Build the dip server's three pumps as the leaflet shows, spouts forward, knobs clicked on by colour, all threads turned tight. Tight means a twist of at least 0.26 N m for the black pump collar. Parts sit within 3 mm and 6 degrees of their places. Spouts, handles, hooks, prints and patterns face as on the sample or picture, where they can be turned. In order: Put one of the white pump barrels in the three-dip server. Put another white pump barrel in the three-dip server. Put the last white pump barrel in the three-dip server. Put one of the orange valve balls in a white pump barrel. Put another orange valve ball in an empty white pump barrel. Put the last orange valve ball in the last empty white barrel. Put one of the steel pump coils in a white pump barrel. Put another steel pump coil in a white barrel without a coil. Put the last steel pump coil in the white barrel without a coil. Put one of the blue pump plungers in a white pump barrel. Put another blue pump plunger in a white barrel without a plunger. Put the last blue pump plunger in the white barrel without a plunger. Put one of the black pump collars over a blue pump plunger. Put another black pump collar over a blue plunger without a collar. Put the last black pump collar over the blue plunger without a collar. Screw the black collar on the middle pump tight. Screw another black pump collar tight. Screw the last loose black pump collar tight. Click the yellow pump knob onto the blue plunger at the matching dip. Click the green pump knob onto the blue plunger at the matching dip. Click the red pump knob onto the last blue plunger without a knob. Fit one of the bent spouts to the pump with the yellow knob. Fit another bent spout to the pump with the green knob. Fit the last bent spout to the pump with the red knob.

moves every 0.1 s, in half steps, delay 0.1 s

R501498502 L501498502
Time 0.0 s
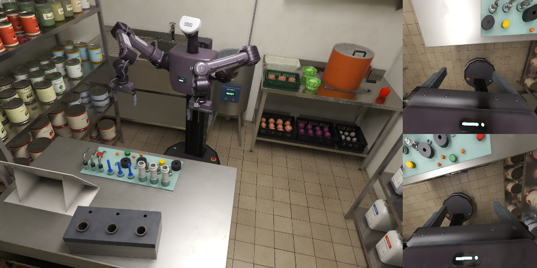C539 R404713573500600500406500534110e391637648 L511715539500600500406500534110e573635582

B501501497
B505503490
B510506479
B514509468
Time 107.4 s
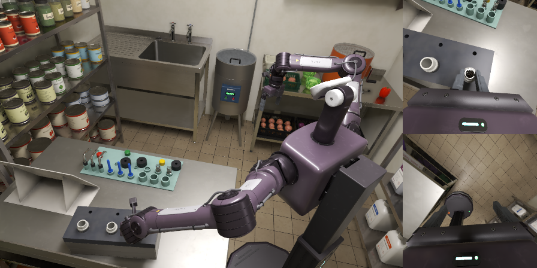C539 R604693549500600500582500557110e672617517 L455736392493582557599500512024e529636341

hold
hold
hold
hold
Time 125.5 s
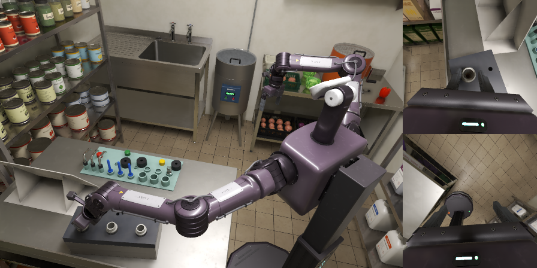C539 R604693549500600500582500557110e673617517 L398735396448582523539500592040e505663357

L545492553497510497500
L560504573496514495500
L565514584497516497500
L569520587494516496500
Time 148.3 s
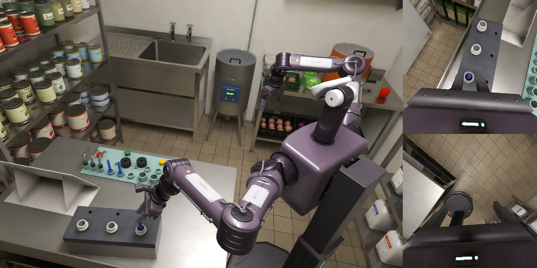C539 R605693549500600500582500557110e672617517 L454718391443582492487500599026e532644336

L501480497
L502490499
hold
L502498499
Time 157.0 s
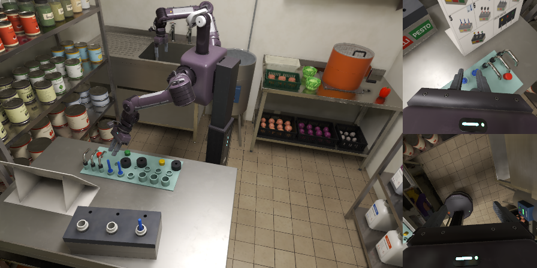C539 R441693707500600500544500590110e516617712 L403739493455582464438500578030e491641487

L518532496
L510518499
L504508501
hold
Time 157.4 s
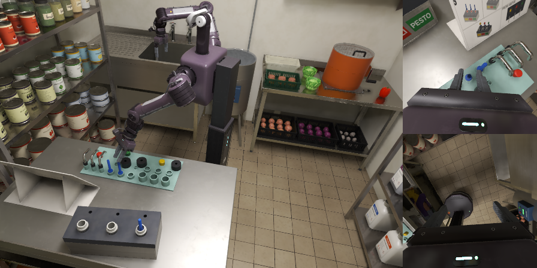C539 R441693707500600500544500590110e516617712 L407747492455582464437500578030e490641487

hold
hold
hold
L503508501502498499500
L503520501
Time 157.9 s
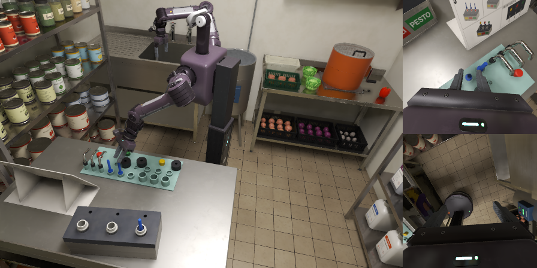C539 R441693707500600500544500590110e516617712 L407747492455582464437500578030e490641487

L503532501
L502540499
L502536499
L503524501e484516495
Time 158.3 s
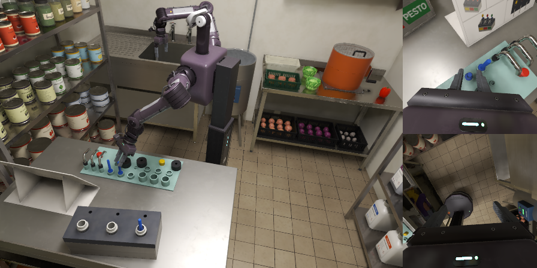C539 R441693707500600500544500590110e516617712 L407756492456582464437500577030e484644485

L504510501
L504500501
hold
L503498501500500500477
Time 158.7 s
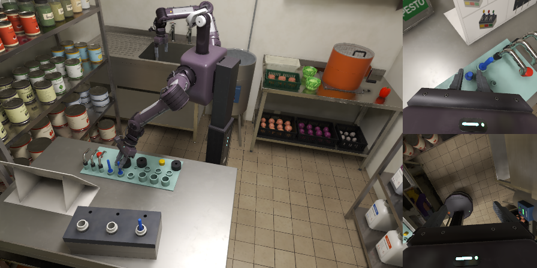C539 R441693707500600500544500590110e516617712 L407758492456582464437500578030e483645485

hold
hold
hold
hold
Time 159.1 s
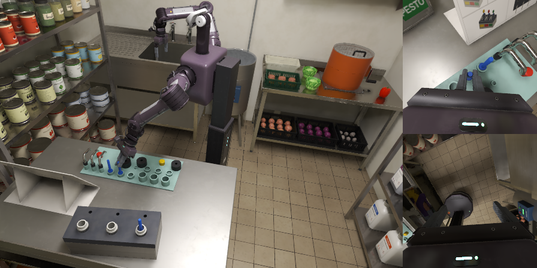C539 R441693707500600500544500590110e516617712 L407758492456582464437500578011e483646485

hold
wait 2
L502484499
L502466499
L503440501
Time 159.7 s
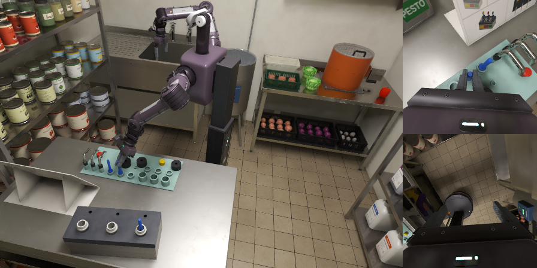C539 R441693707500600500544500590110e516617712 L407756492456582464437500577011e484645485

L503416503501500502500
L503402501
L503400501
L502412499
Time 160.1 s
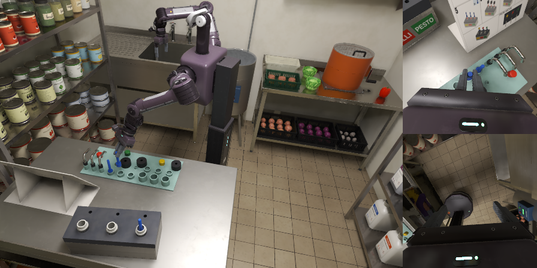C539 R442693708500600500544500590110e516617712 L407737492455582464437499578011e494640488

L502430499e527492510
L502452499e516506503
L502470499e510510499
L502486499e501508497
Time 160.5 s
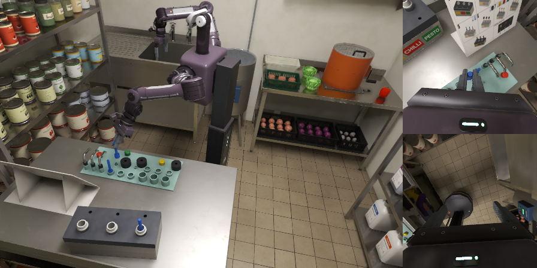C539 R441693708500600500544500590110e516617712 L407724492456582464437499577011e502638490

hold
hold
hold
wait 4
B503502501
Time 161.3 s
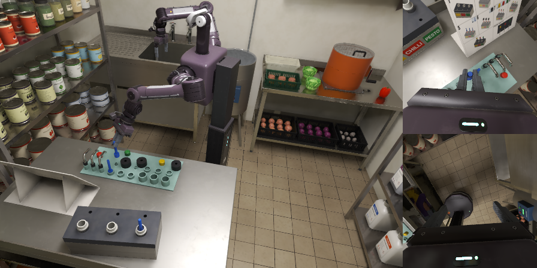C539 R441693707500600500544500590110e516617712 L407723492455582464437499578011e502639490

B510507502
L498500501 B516511503
B514509502
hold
